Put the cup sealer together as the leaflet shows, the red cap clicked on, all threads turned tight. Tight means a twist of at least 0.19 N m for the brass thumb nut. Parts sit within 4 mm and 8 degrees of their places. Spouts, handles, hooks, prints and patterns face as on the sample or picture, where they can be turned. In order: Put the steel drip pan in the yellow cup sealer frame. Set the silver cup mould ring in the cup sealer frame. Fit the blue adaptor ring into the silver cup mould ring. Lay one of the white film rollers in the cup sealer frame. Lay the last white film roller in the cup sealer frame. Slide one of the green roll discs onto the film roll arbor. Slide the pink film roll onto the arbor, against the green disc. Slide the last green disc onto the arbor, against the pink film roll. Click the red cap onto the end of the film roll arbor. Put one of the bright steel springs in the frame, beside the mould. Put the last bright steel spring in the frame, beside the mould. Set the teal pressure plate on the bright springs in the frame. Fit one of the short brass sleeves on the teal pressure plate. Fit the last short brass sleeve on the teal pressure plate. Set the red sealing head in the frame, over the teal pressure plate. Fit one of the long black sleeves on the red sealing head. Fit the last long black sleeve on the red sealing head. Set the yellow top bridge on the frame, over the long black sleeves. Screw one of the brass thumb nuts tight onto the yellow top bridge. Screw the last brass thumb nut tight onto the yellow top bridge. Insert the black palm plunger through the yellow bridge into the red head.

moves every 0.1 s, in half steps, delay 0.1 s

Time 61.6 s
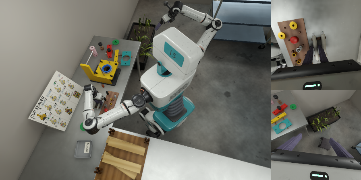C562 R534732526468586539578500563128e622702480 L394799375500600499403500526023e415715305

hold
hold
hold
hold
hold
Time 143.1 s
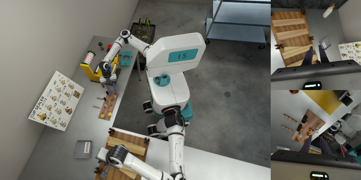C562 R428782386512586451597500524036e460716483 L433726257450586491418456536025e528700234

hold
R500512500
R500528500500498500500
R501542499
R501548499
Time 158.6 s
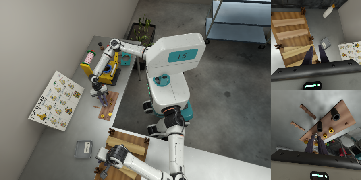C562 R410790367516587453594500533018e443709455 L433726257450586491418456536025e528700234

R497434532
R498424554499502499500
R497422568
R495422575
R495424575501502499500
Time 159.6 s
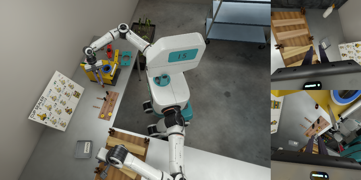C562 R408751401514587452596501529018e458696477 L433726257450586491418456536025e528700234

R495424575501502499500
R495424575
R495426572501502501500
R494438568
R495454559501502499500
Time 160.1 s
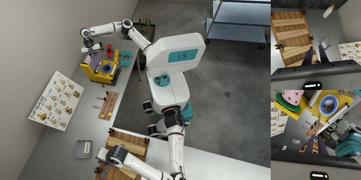C562 R406729423513587452596501527018e465692482 L433726257450586491418456536025e528700234

R497486535
R499514511
R500518500
hold
hold
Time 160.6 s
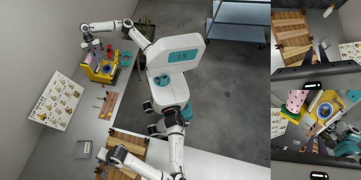C562 R406729428513587452596500527018e465692482 L433726257450586491418456536025e528700234

hold
hold
hold
hold
hold
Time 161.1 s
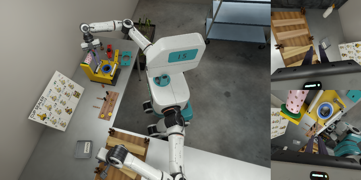C562 R406729428513587452596500527018e465692482 L433726257450586491418456536025e528700234

hold
hold
hold
hold
hold
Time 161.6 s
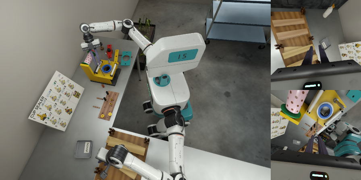C562 R406729428513587452596500527018e465692482 L433726257450586491418456536025e528700234

R500508500501502501500
R500516500e505498506
R501522501503500500500
R500522500
R500524500
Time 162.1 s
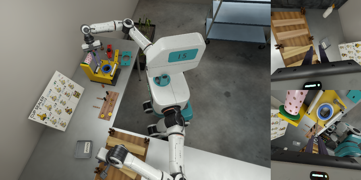C562 R406732428512588454597500526018e466692483 L433726257450586491418456536025e528700234

R500526500
R500540500
R500554500
R500564500
R500570500
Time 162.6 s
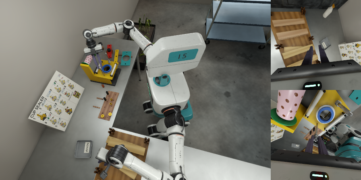C562 R406745428513588454597500526018e467698486 L433726257450586491418456536025e528700234

R500572500
R500570500e504518507
R500562500e501512504
R500548500
R500534500
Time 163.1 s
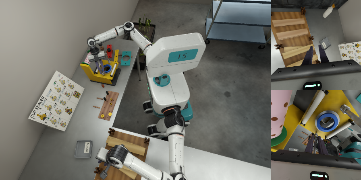C562 R406763428513588454597500526018e467703488 L433726257450586491418456536025e528700234

R499522501
R500510500
hold
hold
hold
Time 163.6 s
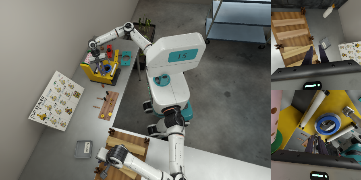C562 R406766428512588454597500526018e467704488 L433726257450586491418456536025e528700234

hold
hold
hold
hold
hold
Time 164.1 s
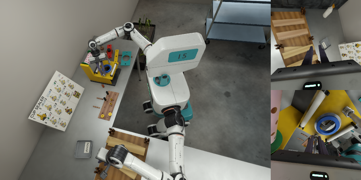C562 R406766428512588454597500526018e467704488 L433726257450586491418456536025e528700234

hold
hold
hold
hold
hold
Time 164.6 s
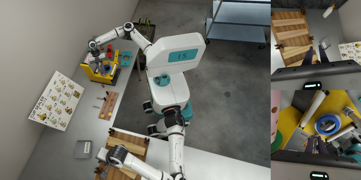C562 R406766428512588454597500526018e467704488 L433726257450586491418456536025e528700234

hold
hold
hold
hold
R500500500500500500514
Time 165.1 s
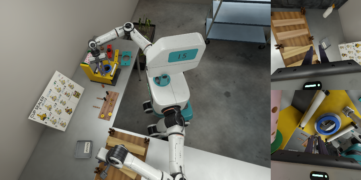C562 R406766428512588454597500526018e467704488 L433726257450586491418456536025e528700234

hold
hold
hold
hold
hold
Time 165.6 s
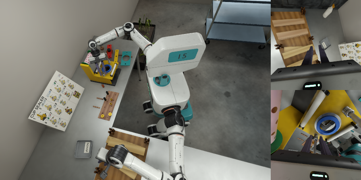C562 R406766428512588454597500526032e467704488 L433726257450586491418456536025e528700234

hold
hold
hold
hold
hold
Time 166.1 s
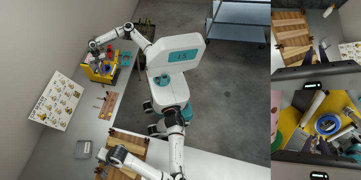C562 R406766428512588454597500526032e467704488 L433726257450586491418456536025e528700234

hold
hold
hold
hold
hold
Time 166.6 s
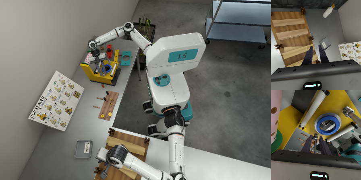C562 R406766428512588454597500526032e467704488 L433726257450586491418456536025e528700234

R498490507
R498478513
R502460526500502500500
R510448540503502500512
R536454554507504502500
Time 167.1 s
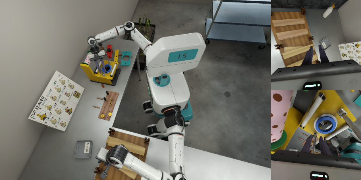C562 R406759432512588454597500525032e468703489 L433726257450586491418456536025e528700234

R562468559511508501522
R576480563514508501500
R581488562514508501529
R584492562513508499500
R584492562513508499511
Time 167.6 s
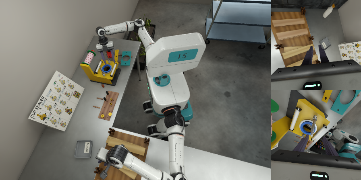C562 R427752450507593464599499517064e489709501 L433726257450586491418456536025e528700234

R582496563516508499500
R580502567517508501514
R575514573517510501500e562556508
R565526577518512499507e562556506
R549544577518512499500e561540501
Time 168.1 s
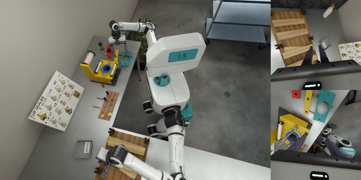C562 R447754469502598478600499507096e509724505 L433726257450586491418456536025e528700234

R535560579520512498505e566514502
R515572576520510501500e557496500
R498578569520510501504e544482501
R486582562517510501500
R481582553514508501500
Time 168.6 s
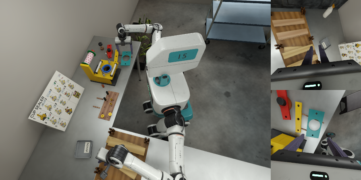C562 R451774488501600495600499496105e522724505 L433726257450586491418456536025e528700234

R481572539510506502500
R489560524507504502500
R495546510
R497532503
hold
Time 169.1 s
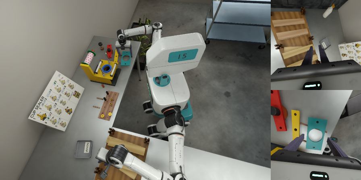C562 R448789494500600500600500493105e522722505 L433726257450586491418456536025e528700234

R500504500
hold
hold
R500508500e499510499
R499518499e500504500
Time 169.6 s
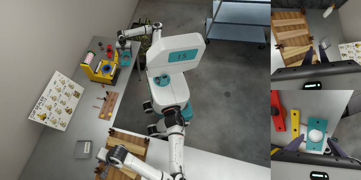C562 R448790494500600500600500493105e522722505 L433726257450586491418456536025e528700234

R499526499e497502500
R499530499e497502500
R497526500e497500500
R500520500e501494501
Re500500500
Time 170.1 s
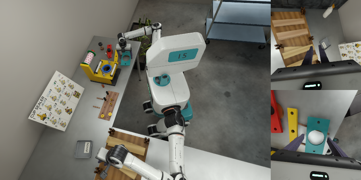C562 R448798494500600500600500493105e522723505 L433726257450586491418456536025e528700234

hold
hold
R500502500500500500460
R500500500500500500460
R500500500500500500460
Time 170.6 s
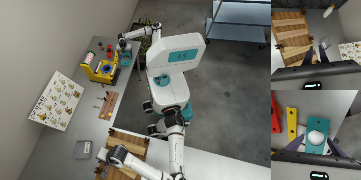C562 R448798494500600500600500493105e522723505 L433726257450586491418456536025e528700234

R500500500500500500460
R500500500500500500490
R500500500500500500490
R500500500500500500490
hold
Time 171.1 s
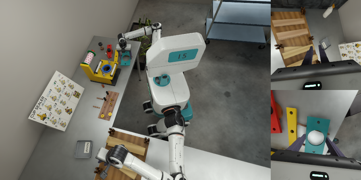C562 R448798494500600500600500493091e522723505 L433726257450586491418456536025e528700234

hold
hold
hold
hold
hold
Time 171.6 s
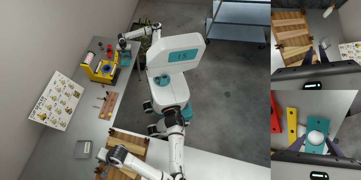C562 R448798494500600500600500493091e522723505 L433726257450586491418456536025e528700234

hold
hold
hold
hold
R500488500
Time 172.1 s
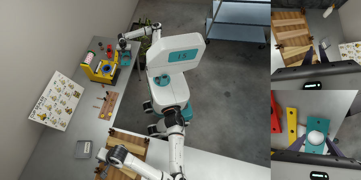C562 R448798494500600500600500493091e522723505 L433726257450586491418456536025e528700234

R500470500
R498444491
R495420483500502500500
R493404474500504500500
R492398467500506500500e469498501
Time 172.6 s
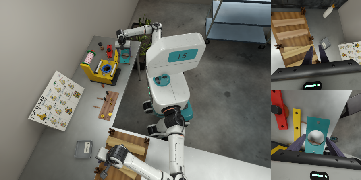C562 R447781491500600500600500492091e520722505 L433726257450586491418456536025e528700234

R490398463500506500500e457496501
R490402466501504499500
R494424473501504499500
R495448480
R494460484499502501500
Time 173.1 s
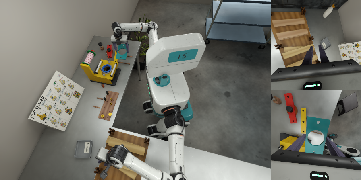C562 R445758483500600501599500487091e510720506 L433726257450586491418456536025e528700234

R492462485499502501500
R495462486500502500500e480480499 Le500500500
R494468487500502500500e485474498 Le500502500
R495480488e487482498
R493484490500502500500e490484498 Le499500501
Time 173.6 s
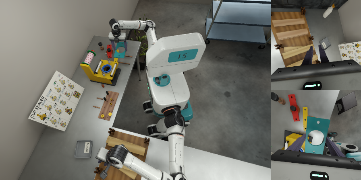C562 R443750479500600500599500486091e506716505 L433726257450586491418456536025e528700234

R493482493e494484497
R495484491e490484498 Le501498501
R493482490e490486495
R495484491500502500500e490486498 Le501498501
R495482491e492484497 Le501500501
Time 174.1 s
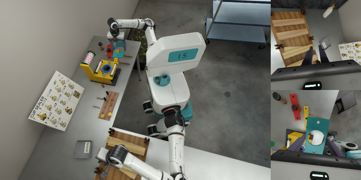C562 R441745477500600501599500484091e503711505 L433726257450586491418456536025e528700234

R495484491e490486495
R493482490e492482497 Le501498501
R493482490500502500500e494482497
R489478485e502448493
R477466472500502500500
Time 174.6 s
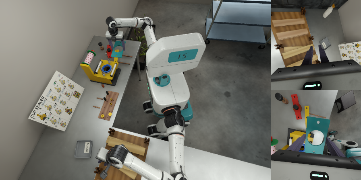C562 R440741474500600501598500483091e501703504 L433726257450586491418456536025e529699234

R468458459499504501500
R458456451499504501500
R445458442499506501500
R431464430500506503500
R423476427500506503500
